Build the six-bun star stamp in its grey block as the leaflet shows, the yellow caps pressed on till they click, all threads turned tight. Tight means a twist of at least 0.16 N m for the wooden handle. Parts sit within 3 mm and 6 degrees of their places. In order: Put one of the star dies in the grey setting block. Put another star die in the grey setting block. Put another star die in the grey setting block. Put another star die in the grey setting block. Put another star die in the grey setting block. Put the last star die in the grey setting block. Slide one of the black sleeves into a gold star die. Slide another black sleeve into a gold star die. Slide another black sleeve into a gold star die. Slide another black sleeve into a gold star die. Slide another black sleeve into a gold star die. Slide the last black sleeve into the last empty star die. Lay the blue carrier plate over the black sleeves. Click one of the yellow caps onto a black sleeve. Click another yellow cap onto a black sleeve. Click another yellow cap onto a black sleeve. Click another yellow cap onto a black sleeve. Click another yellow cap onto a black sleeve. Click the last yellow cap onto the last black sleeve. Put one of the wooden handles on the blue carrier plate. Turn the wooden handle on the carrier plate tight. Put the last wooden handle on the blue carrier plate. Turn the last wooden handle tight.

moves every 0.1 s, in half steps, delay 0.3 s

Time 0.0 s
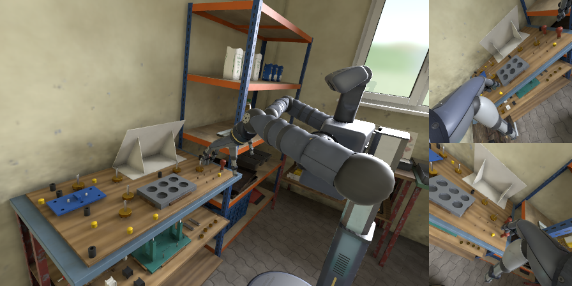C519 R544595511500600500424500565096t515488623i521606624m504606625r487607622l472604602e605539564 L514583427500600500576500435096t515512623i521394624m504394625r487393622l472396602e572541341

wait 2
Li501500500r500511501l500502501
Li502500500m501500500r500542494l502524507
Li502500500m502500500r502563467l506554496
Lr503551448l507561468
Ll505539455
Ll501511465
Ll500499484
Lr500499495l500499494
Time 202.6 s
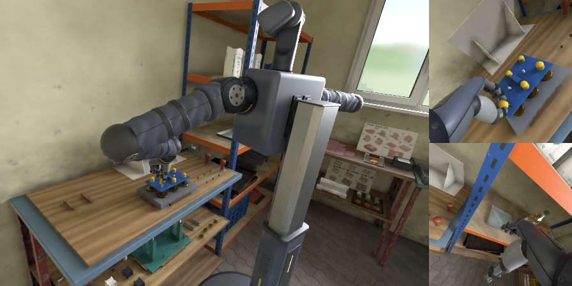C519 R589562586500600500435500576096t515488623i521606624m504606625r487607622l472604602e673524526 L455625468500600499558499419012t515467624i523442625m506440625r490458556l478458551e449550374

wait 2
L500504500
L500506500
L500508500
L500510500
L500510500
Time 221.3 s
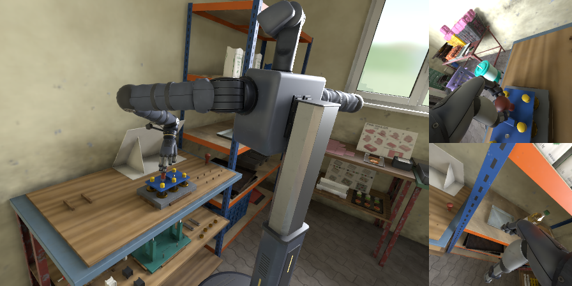C519 R589562586500600500435500576096t515488623i521606624m504606625r487607622l472604602e673524526 L453618481499600501490499599029t515476624i523431625m506432625r490457556l478458551e430535442

L498500500500454500500
L500500498500426500500r500500501l500500501
L500500498502404498500r500502504l501502503e491504448
L500500500502394498500r500501504l500501503
L500500500502392498500r500502506l500502505
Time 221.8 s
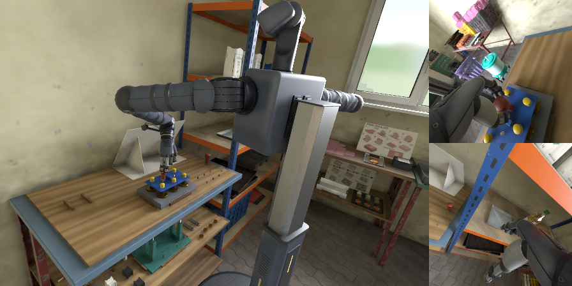C519 R589562586500600500435500576096t515488623i521606624m504606625r487607622l472604602e673524526 L453618481499600500465499594038t514480625i523427625m506427625r490457556l478458551e429536440

L498500498500392498500r500501505e496500419
L500498498500392498500i501500500r500500504l500500503
L500498500502392498500r500500502l501500502
L500500500502392500500r500500502e508480406
L500500498502390500500
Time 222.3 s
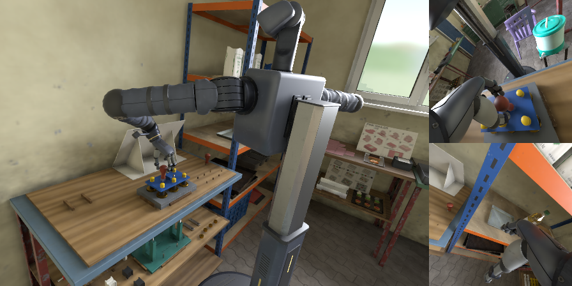C519 R589562586500600500435500576096t515488623i521606624m504606625r487607622l472604602e673524526 L452619481499600500402500521039t514480625i523426625m506427625r490460563l478461557e428537422

L502498500504394499500l500500501
L502498498504414499500r500500501
L502500500502434500500
L502500500500444500500m500499500
L502500500502446500500
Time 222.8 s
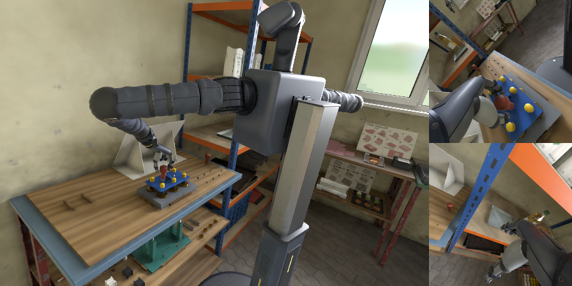C519 R589562586500600500435500576096t515488623i521606624m504606625r487607622l472604602e673524526 L452619481500600500429500430039t514480625i524426625m506427625r490460565l479460559e431533399

L502500500502448500500
L504500501500450498500
L500498500500448498500e511514479
L500500500500448500500
L500500500500442500500e513530482
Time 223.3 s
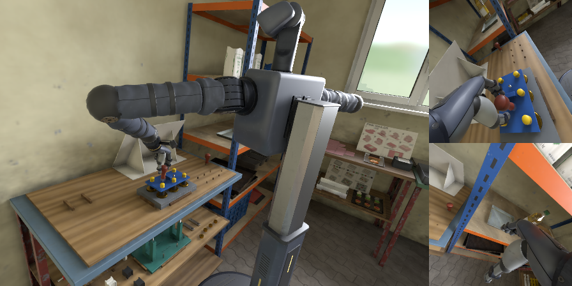C519 R589562586500600500435500576096t515488623i521606624m504606625r487607622l472604602e673524526 L453619481499600501473500404039t514480625i524426625m506426625r490460566l478460559e433531390

L500498502502434500500e516544488
L500500500502428500500t501497500i500503500m500502500
L498498502502432500500t501494500i500505500m500505500
L498498502502442500500i500505500
L500500502500464502500t500495500i500505500m500505500
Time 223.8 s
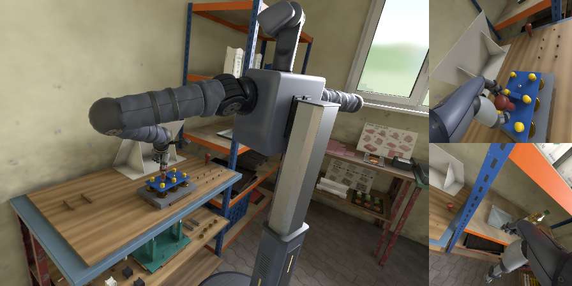C519 R589562586500600500435500576096t515488623i521606624m504606625r487607622l472604602e673524526 L453619481500600501528501404039t514480625i524426625m506426625r490460566l478460559e437537386

Lt500496499i499502500m500501500
Lt502485496i499506498m500505498r500500498l501500498
L500502500500502500500t503476493i498510497m500509497r500500497
L500500500500518500500t503478494m500508497l501500497
L500500500500540500500i498511497m500509497r500500497
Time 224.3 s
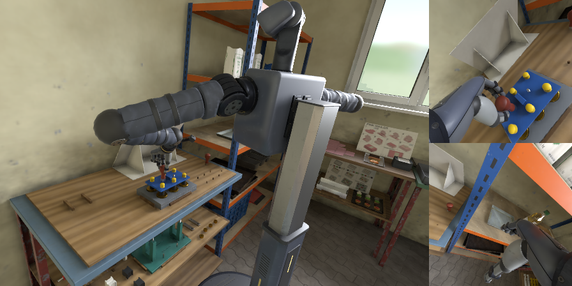C519 R589562586500600500435500576096t515488623i521606624m504606625r487607622l472604602e673524526 L453618481499600501559502420031t514477625i524431626m506431625r490460566l478460559e437545389

L500502500498558500500t502481494r500500497l500500498
L500502498498568500500t502481495r500500497l500500498e493456493
L500502498498572500500t501482495m500508497r500500497l500500498
L500500498500564500500i499510498r500500497l500499498e489464508
L500500498500554498500l500499498
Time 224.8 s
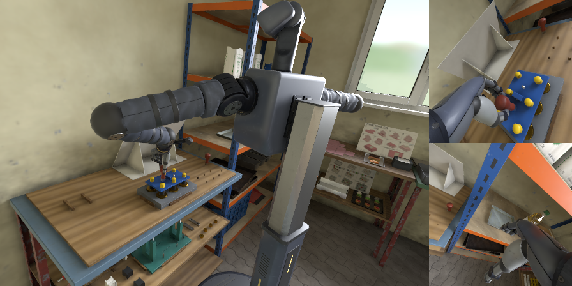C519 R589562586500600500435500576096t515488623i521606624m504606625r487607622l472604602e673524526 L453619481499600501530501405028t515474624i523431625m506431625r490460561l479460555e437540387

L498500498500550500500t501483496m500507498r500499498l500499498e487474520
L500500498500550500500
L498500500500552500500
L500502500500554500500t500484496r499499499l500499499
L500502498500556502500t500485496i499509498m499507498
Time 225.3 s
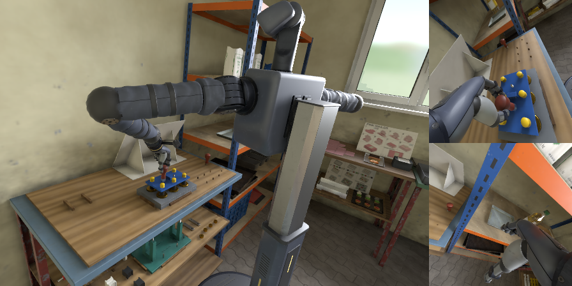C519 R589562586500600500435500576096t515488623i521606624m504606625r487607622l472604602e673524526 L452618481499600501476501403028t516475624i524431625m506431625r490459558l479459552e434531389

L500500498498558500500t500486496
L500500500498572500500m500506498r500499499
L500502500500592500500e484518566
L500500500500606502500r500499499
L500500498500608502500
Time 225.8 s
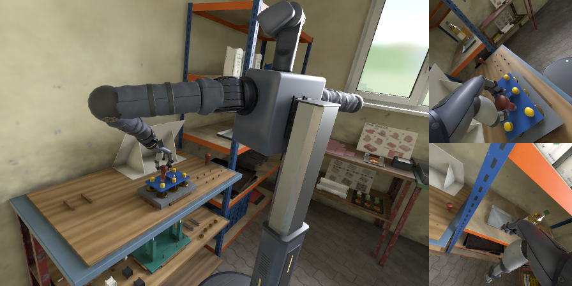C519 R589562586500600500435500576096t515488623i521606624m504606625r487607622l472604602e673524526 L452618481500600501435500424028t515474624i524431625m506431625r490458557l478458551e432532395

L500500498498608502500e491510592
L500500498498608502500
L500500498498610502500
L500500498498608502500t502484496m500507498e506502586
L500500498500608502500
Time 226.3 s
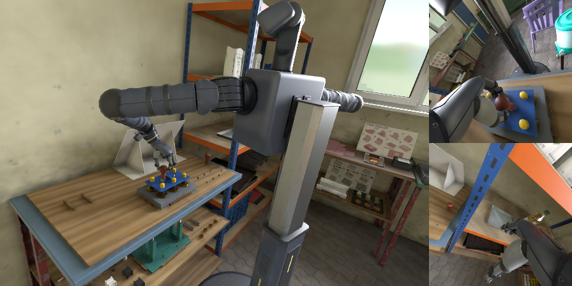C519 R589562586500600500435500576096t515488623i521606624m504606625r487607622l472604602e673524526 L453618481500600501402500518029t514475624i524431625m506431625r490457556l478458551e428536416

L500500498500608502500e509492566
L500500498500594502500
L498500498498572502500
L498500498500542502500
L498500498500516502500
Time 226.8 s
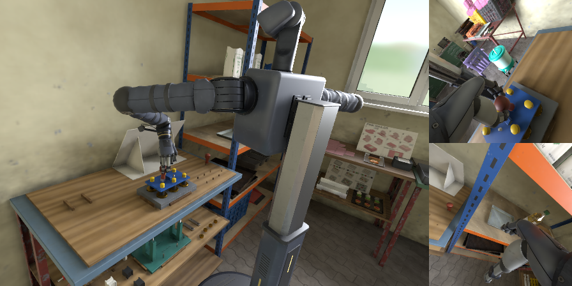C519 R589562586500600500435500576096t515488623i521606624m504606625r487607622l472604602e673524526 L453619481500600501464499593029t515475624i524432625m506432625r490457556l478458551e429536437

hold
L498500500500500500500
hold
Lt502485496i499507498m500505498
hold
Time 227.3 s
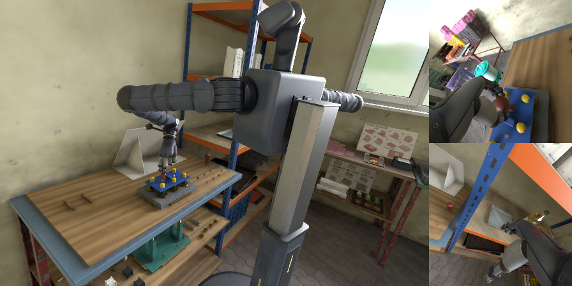C519 R589562586500600500435500576096t515488623i521606624m504606625r487607622l472604602e673524526 L453619481499600500491500600029t515475624i524432625m506432625r490457556l478458551e430536442

Lt501493498i500503499m500502499
Lt500501500i500500501m500500501
L500500498500498500500t500501500i500498500m500498500
Lt500502500i500497500m500497500
L500500500500484500500t500503500i500496500m500496500
L500500500502462500500m500497500
L500500498502436498500i500498500r500500501l500500501e494500473
L500500498502412498500m500499500r500500503l501502503
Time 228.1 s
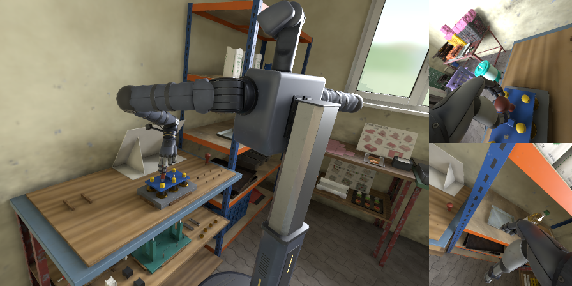C519 R589562586500600500435500576096t515488623i521606624m504606625r487607622l472604602e673524526 L453619481499600500488500599034t514479624i524429625m506429625r490457556l478458551e430536442

L500498500502396500500t501500500r500501504l501503504
L500500500500392500500r500502507l500501504
L498500500502392498500r500500504l500501502e493494420
L500500498502392498500r500499503l500500502
L500498500502392500500r500500502
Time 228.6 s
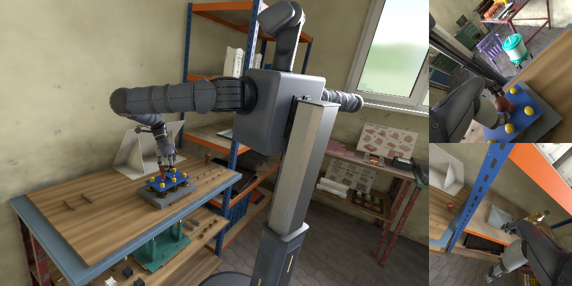C519 R589562586500600500435500576096t515488623i521606624m504606625r487607622l472604602e673524526 L453619481498600500424498564039t515481624i524427625m506427625r490458559l479460554e428537432

L500498500502392500500r500500502l500500502
L500498498502392498500e511480409
L500500498504392499500r500501501l501500502
L502500500504404501500r500501501
L504500499502426500500
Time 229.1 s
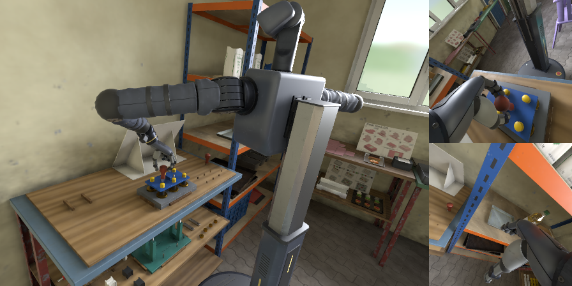C519 R589562586500600500435500576096t515488623i521606624m504606625r487607622l472604602e673524526 L452619481498600499405498469039t515480624i524427625m506427625r490459564l478461557e429535410

L502498500502440500500l500500501
L500500500502442500500
L502500500502444500500
L504500499500448500500
L502498500500448500500e512518475
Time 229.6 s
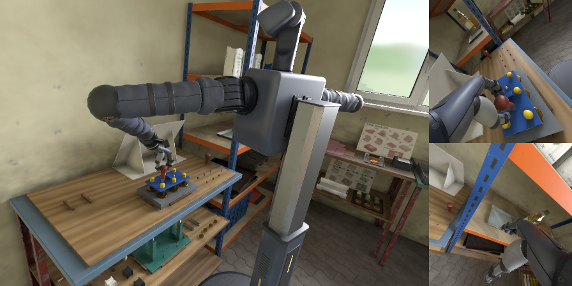C519 R589562586500600500435500576096t515488623i521606624m504606625r487607622l472604602e673524526 L452619481499600499448499415039t515480624i524427625m506427625r490459566l479461559e432531394

L500500500502446500500
L500500500502440500500e513528484
L498498502502432500500e513538492
L498500502500426500500t500497500i500503500m500502500
L498500502502430500500t500495500i500505500m500504500
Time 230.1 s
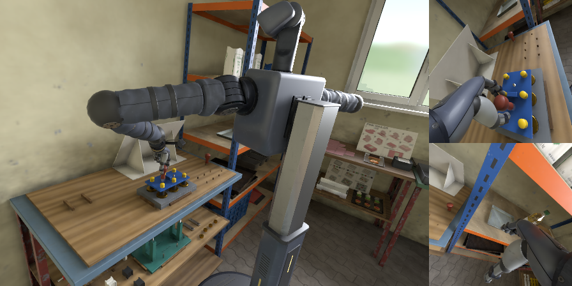C519 R589562586500600500435500576096t515488623i521606624m504606625r487607622l472604602e673524526 L453619481499600499501499400039t515480624i524427625m506427625r490460566l479461560e435533388

L500498502502440502500t500495500i500505500m500504500
L500500502500464502500t500496500i500501500m500505500
Li499502500m500501500
Lt501487497i499507498m500505498r500500498l500500498
L500500498500502500500t502476493i498512497m500509496r500500497l501500497
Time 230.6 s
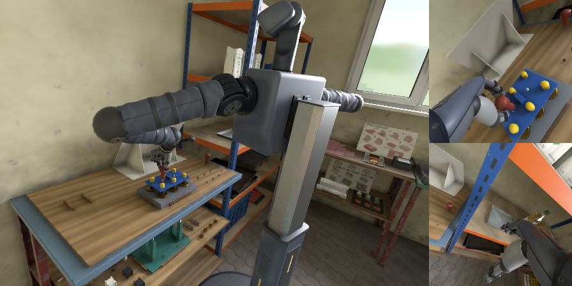C519 R589562586500600500435500576096t515488623i521606624m504606625r487607622l472604602e673524526 L453618481499600500555501416032t515477624i524430626m506429625r490460566l479461560e437544389

L500500500500518500500i498512497m500510496
L500500500500540500500i498513497m499511497r500500497l501499497
L500500500498560500500m500510497r500500497
L500500498498570500500t502479494i499512497m500509497l500500498
L500502498500572498500t502481494i499511497r500500497l500500498e490456499
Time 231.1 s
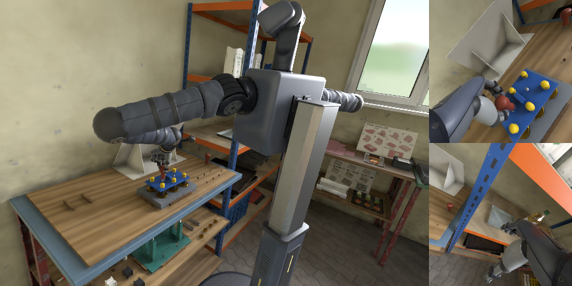C519 R589562586500600500435500576096t515488623i521606624m504606625r487607622l472604602e673524526 L453618481499600500551500414028t515475624i524431625m506431625r490460563l479461557e437544389

L500500498500566498500t501482495i499510497m500508497l500500498
L498500500500558500500t501483496i499509498m500507498r500499497l500499498e487470516
L500500500500552500500t500484496l500499498
L498500500500552500500e489484523
L500502498498554500500t500485496i498509498m500506498r499499499l500499499
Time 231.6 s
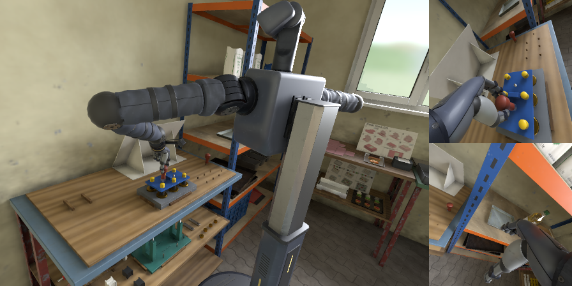C519 R589562586500600500435500576096t515488623i521606624m504606625r487607622l472604602e673524526 L453618481499600500492499400028t516475624i524431625m506432625r490460559l479460553e435534387

L500500500498556500500l500499499
L500500498498558500500t500486496r500499499
L500500500500564500500r500499499
L500500500500582500500i499509498
L500500498498598500500t500485496e483516572
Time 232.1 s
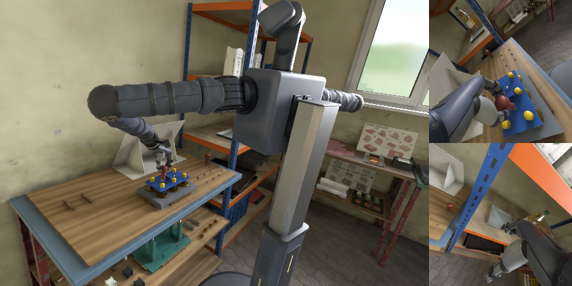C519 R589562586500600500435500576096t515488623i521606624m504606625r487607622l472604602e673523525 L452618481498600499445499416029t515475624i524431625m506431625r490458557l478458551e432531393

L500500500498606500500t501484496m500507498r500499500
L500500500498610500500
L500500500498610502500e493508592
L500500498500608502500
L500500498498608502500
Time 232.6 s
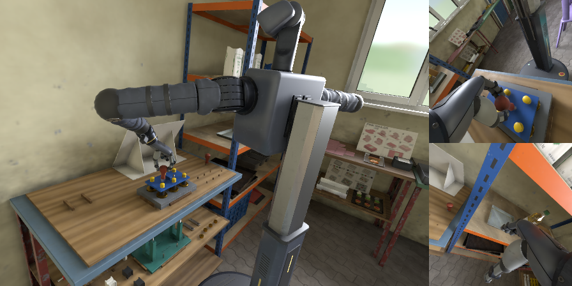C519 R589562586500600500435500576096t515488623i521606624m504606625r487607622l472604602e673523525 L452618481499600500401499486029t515475624i524431625m506431625r490457556l478458551e429535408

L500500498498608502500e506498584
L500500498498608502500
L500500498498604502500
L500500498498586502500
L500500498500562500500e504490527
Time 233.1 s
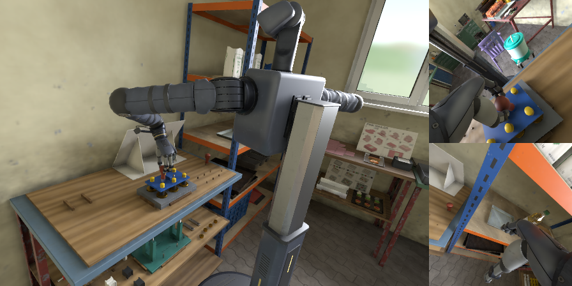C519 R589562586500600500435500576096t515488623i521606624m504606625r487607622l472604602e673524526 L453619481499600501436499577029t515475624i524432625m506431625r490457556l478458551e428537431

L500498498500532500500
hold
Lt501485496i499508498m500506498
L498500498500500500500
Li499507498m500505498
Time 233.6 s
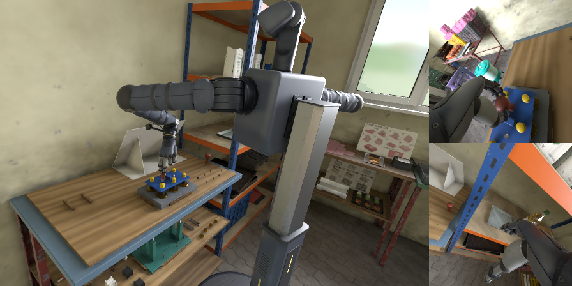C519 R589562586500600500435500576096t515488623i521606624m504606625r487607622l472604602e673524526 L453618481499600501490499599029t515475624i524432625m506432625r490457556l478458551e430535442

hold
Lt500488497i499505499m500504499
Lt500496499i500502500m500501500
Lt500501500i500499500m500499500
L500498500500498500500t500502500i500498500m500498500
L500500500500494500500t500503500i500496500m500496500
L500500500500478500500i500496500
L500500500500454500500
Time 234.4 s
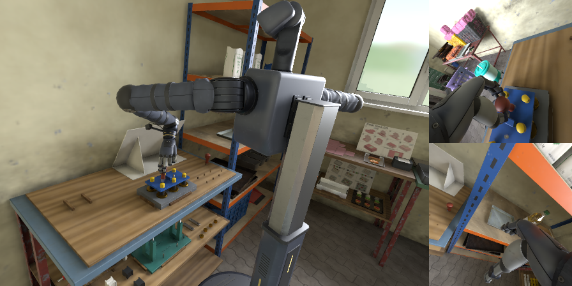C519 R589562586500600500435500576096t515488623i521606624m504606625r487607622l472604602e673524526 L453619481499600500490499599031t515477624i524432626m506431625r490457556l478458551e430535442

L500500500502424500500i500498500m500499500r500502503l501502502
L500500498502402500500m500499500r500501503l500501502e491504448
L500500498500394498500r500502506l501502506
L500500500502392498500r500500504l500500504
L498500500502392498500r500501503l500501502e494494416
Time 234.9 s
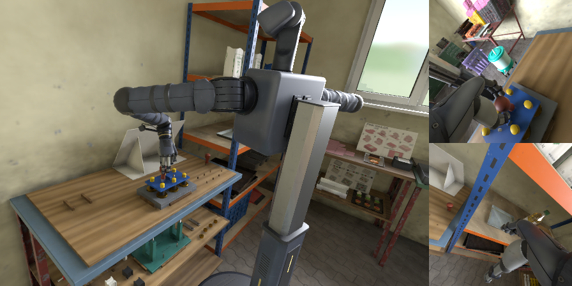C519 R589562586500600500435500576096t515488623i521606624m504606625r487607622l472604602e673524526 L453619481499600500448499585038t515480624i524427625m506427625r490458558l478459552e429537437

L500498500502392498500i499500500r500500502l500500502
L500498500502392500500r500500502
L500500500502392500500r500500502
L500500498502392498500r500500502l500500502e513478411
L500498498502394498500
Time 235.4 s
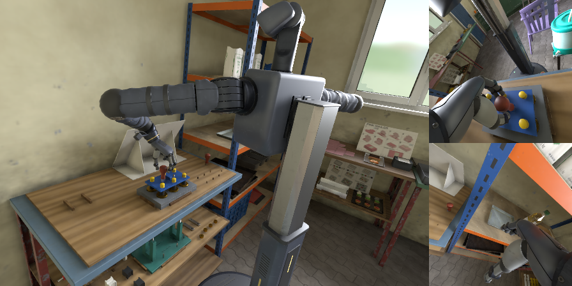C519 R589562586500600500435500576096t515488623i521606624m504606625r487607622l472604602e673524526 L452618481499600500400499501039t515480624i524426625m506427625r490459563l478460557e428536418

L502498500502412500500r500501501
L502500500502432500500r500501501l501501501
L502500500502442500500
L502500500502444500500
L502498500502446500500
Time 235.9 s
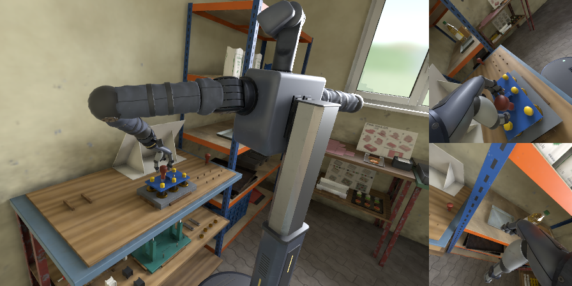C519 R589562586500600500435500576096t515488623i521606624m504606625r487607622l472604602e673524526 L452619481500600499438499421039t515480624i523426625m506427625r490460566l478460559e431532396

L502498500502448500500e511510479
L500500500500448500500e513522478
L500500500500446500500
L500500500500438500500e512532486
L500500502502430500500
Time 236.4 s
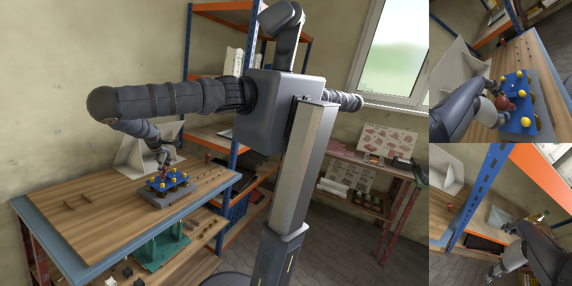C519 R589562586500600500435500576096t515488623i521606624m504606625r487607622l472604602e673524526 L453619481499600500484500401039t515480624i523426625m506427625r490460566l479461560e434531389

L500500502502428500500t500495500i500505500m500504500e510546503
L498498502502434500500
L498500500500446500500i500505500m500504500
L500500500500470502500t500496500i501500500m500499500
L500500500t501493499i500504499m500503499r500500499l500500499
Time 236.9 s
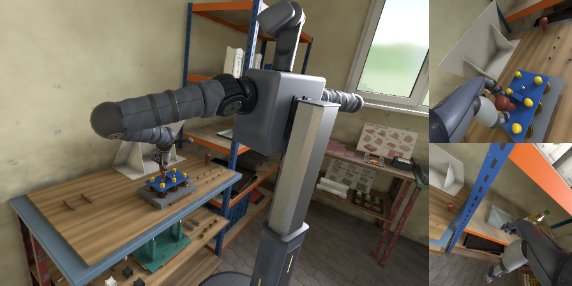C519 R589562586500600500435500576096t515488623i521606624m504606625r487607622l472604602e673524526 L453618481500600500538500407037t515479624i523427625m506427625r490460566l479461560e437540387

Lt502482495i499509497m500508497r500500497l500500498
L500500500500506500500t504473491i498515496m499513495l501500497
L500500500500526500500t503475492i498513496m499511496r500500497
L500500500500548500500i498514497m500511497r500500497l501500497
L500500500498562500500t502478493r500500497
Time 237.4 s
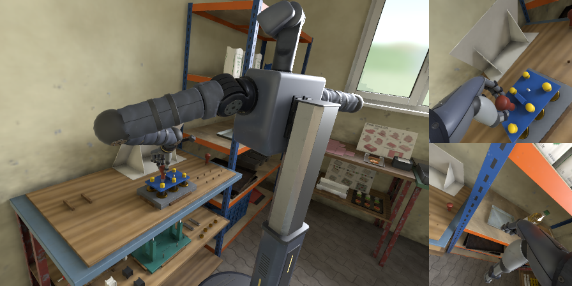C519 R589562586500600500435500576096t515488623i521606624m504606625r487607622l472604602e673524526 L453618481499600501560501420029t514475624i524431625m506431625r490460565l479461559e437545389

L500500498498568500500t502479493i498513497m500510497r500500497l500500497e491454495
L500502498500570500500t502480494i498512497m500509497r500500497
L498500500500562500500t502482495i499511497m500508497l500500498e488466510
L500500500500554498500t501484496i499510498m500507498r499499498l500499498
L500502500500550500500t501487497i499508498m500505499e487478522
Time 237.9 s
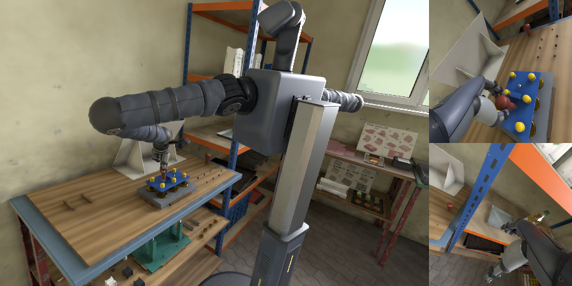C519 R589562586500600500435500576096t515488623i521606624m504606625r487607622l472604602e673524526 L453618481500600500519500402028t515474624i524431625m506432625r491460560l479461555e436537386

L500500500500550500500t500490498i499506499m500503500
L500500500498554500500t500489497i499507498m500504499r500499499l500499499
L500502498498558500500t500487497i499508498
L500502498500560500500m500505498r500499499l500499499
L500500498500564500500r500499499l500499499
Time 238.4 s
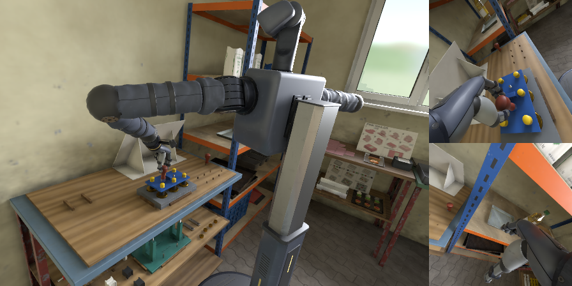C519 R589562586500600500435500576096t515488623i521606624m504606625r487607622l472604602e673523526 L452618481500600500463500407029t516475624i524431626m506431625r490460558l479460552e433530391

L500500498500582500500t500485496i498509498m500506498r500498499
L500500500500600500500e483516574
L500500500498608502500t501490498i499507499m500504499
L500500500498610502500
L500500500498608502500t501488497i499508498m501505498e494512594
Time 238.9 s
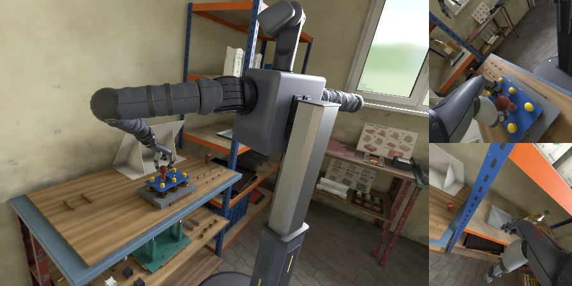C519 R589562586500600500435500576096t515488623i521606624m504606625r487607622l472604602e673523526 L452618481500600501414500449028t515474624i524431625m506431625r490458556l478458551e430533400

L500500498500608502500t501489497
L500500498500608502500t501487497e502498585
L500500498498608502500m500505499
L498500498498608502500t501484496
L500500498498602502500i499508498m500505499e509494560
